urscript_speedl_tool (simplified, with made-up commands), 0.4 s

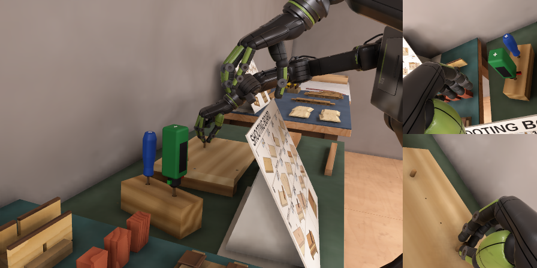R 39 324 1143, -14 99 -1, -97 -14 -18, 2, tips 15 39 124, 24 56 125, 6 56 125, -10 40 64, -21 39 58. L 103 87 654, 0 100 0, 100 0 1, 73, tips 15 -3 124, 21 -91 125, 4 -91 125, -12 -91 122, -27 -89 109. Base. Camera 408, 2 26 97, 100 -7 0

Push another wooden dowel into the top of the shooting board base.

right: speedl(in_tool([-0.003, 0.036, -0.034, 0.20, -0.01, -0.01]), a=5)
right: rq_move(216)
right: set_thumb([0.000, -0.010, 0.000])
right: set_index([0.000, 0.006, -0.003])
right: set_middle([0.000, 0.005, -0.003])
right: set_ring([0.000, 0.000, 0.002])
right: set_little([0.000, 0.000, 0.000])
left: speedl(in_tool([0.000, 0.000, 0.000, 0.00, 0.00, 0.00]), a=5)
left: rq_move(61)
left: set_thumb([0.000, 0.000, 0.000])
left: set_index([0.000, 0.000, 0.000])
left: set_middle([0.000, 0.000, 0.000])
left: set_ring([0.000, 0.000, 0.000])
left: set_little([0.000, 0.000, 0.000])
set_base([0.000, 0.000, 0.000])
